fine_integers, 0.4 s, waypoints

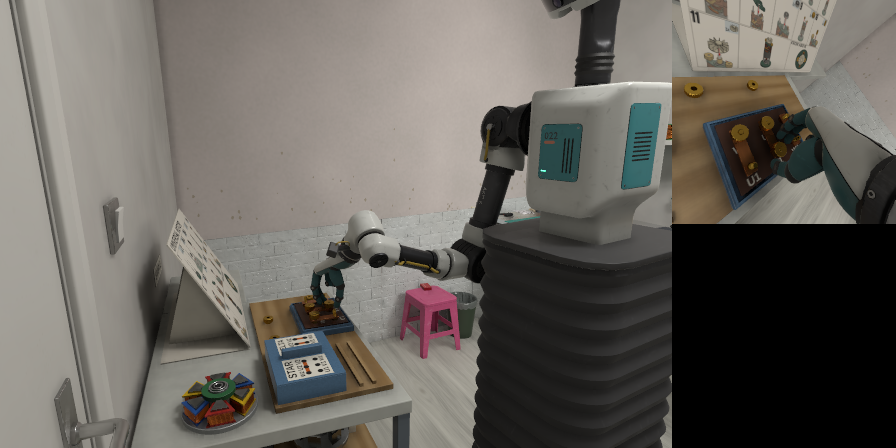R 415 -352 62, 0 0 -100, 43 -90 0, 32, tips 15 23 124, 24 70 125, 7 70 125, -10 40 64, -21 39 58. Base. Camera 832 555 493, -43 -88 -23, -90 44 -3
41476,-35164,6206,-30609,-6962,-10,3241,1464,2299,12440,2410,7039,12547,670,7042,12514,-994,4045,6389,-2133,3910,5830,0,0,0

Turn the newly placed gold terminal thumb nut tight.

41362,-35284,6165,-24619,-19519,-72,1937,1500,2850,12453,2410,6262,12548,669,6299,12550,-1045,4060,6594,-2106,3935,5869,6,-64,-1
